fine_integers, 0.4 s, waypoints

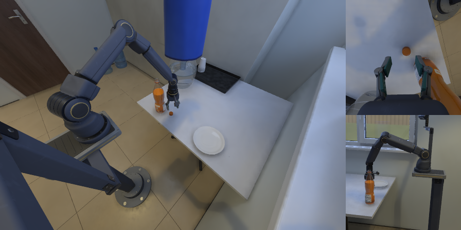R 555 -13 87, 0 0 -100, -88 48 0, 59. Camera 163 -406 693, 44 44 -78, 71 -71 0
55518,-1287,8657,15997,-26998,-9,5912

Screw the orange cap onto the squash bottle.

55431,-969,7189,15965,-27060,0,5912
